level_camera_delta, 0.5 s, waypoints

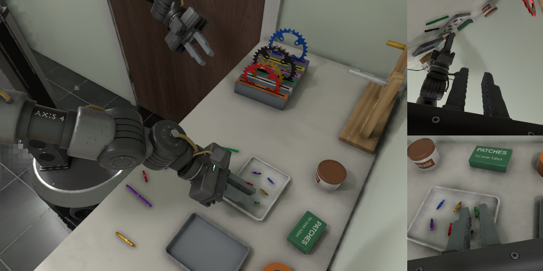R 74 559 294, 78 60 -17, -21 0 -98, 13. L -11 452 617, 48 17 -86, 68 -70 24, 20. Camera 594, -2 78 63, 100 3 0

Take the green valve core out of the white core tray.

R509514500 L500500500500500500500
